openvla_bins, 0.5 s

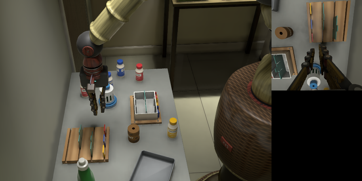R -137 64 1135, 2 75 66, -100 4 -1, 13. Base. Camera 914, -2 -75 -66

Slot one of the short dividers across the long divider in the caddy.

77 154 111 129 130 129 42 128 128 128
